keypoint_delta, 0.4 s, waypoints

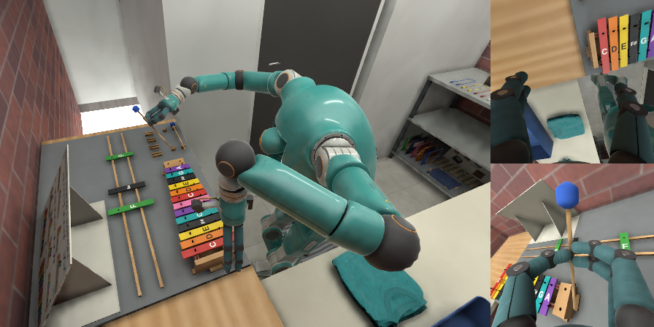R -323 624 931, -57 36 -74, -61 43 67, 0, tips 0 -10 129, 12 7 131, -12 7 131. L 8 566 399, 0 100 0, -12 0 99, 126, tips 0 75 145, 12 -74 147, -12 -74 147. Base. Camera 1646, 5 65 76, 100 -8 0

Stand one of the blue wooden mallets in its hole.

R550509485518442475509429469t500505497i500496498m500495498 L500500500500501500500500500 B500500500
